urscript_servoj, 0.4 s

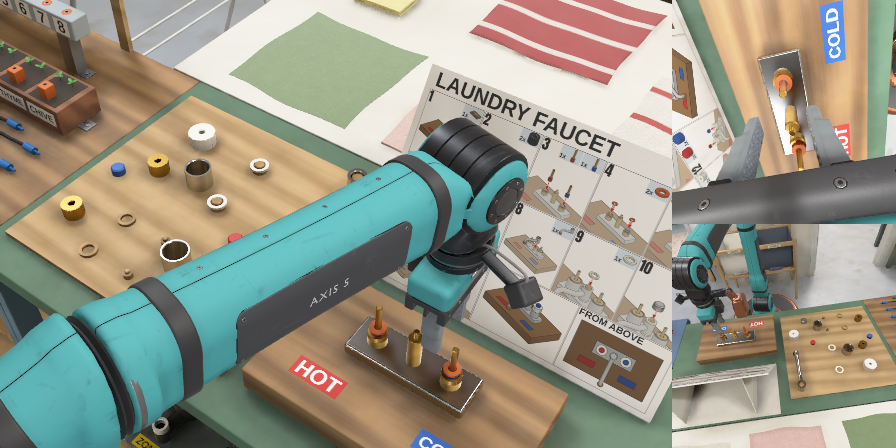R joints 21 -9 105 0 83 -104, 534 -183 152, 0 0 -100, -99 12 0, 43. Camera 4 -327 873, 61 32 -72, 47 -88 0
servoj([0.3675, -0.1502, 1.8352, -0.0004, 1.4562, -1.8178])
rq_move(155)

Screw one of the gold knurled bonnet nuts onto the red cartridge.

servoj([0.1479, -0.1419, 1.8077, -0.0018, 1.4726, -1.7212])
